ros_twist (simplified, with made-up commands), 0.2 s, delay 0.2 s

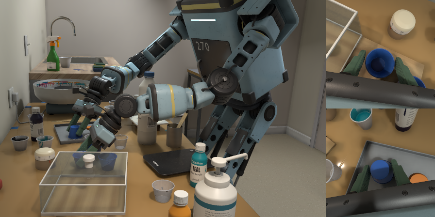R 679 -62 716, 58 27 -77, 41 -91 0, 46. L 728 215 726, 64 -12 -76, -19 -98 0, 65. Base. Camera 949 1093 1117, -48 -84 -25, -87 48 5

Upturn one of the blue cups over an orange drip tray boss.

right_twist: {linear: {x: -0.001, y: -0.001, z: 0.002}, angular: {x: -0.01, y: 0.00, z: 0.00}}
right_gripper: {position: 0.057}
left_twist: {linear: {x: 0.002, y: 0.000, z: 0.000}, angular: {x: 0.00, y: 0.00, z: 0.02}}
left_gripper: {position: 0.060}
cmd_vel: {linear: {x: 0.000, y: 0.000}, angular: {z: 0.00}}
